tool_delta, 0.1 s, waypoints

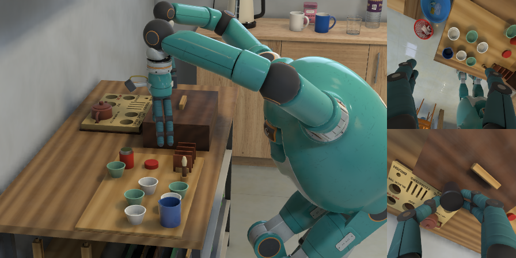R -103 703 2095, -2 100 0, 52 1 -85, 34, tips 0 -26 144, 12 25 147, -12 24 146. L -79 603 1414, 0 100 0, -21 0 98, 126, tips 0 75 145, 12 -74 147, -12 -74 147. Base. Camera 876, 0 39 92, 100 0 0

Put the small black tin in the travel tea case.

R499494500500501500485t500536482i500471488m500471488 L500500500 B500500500
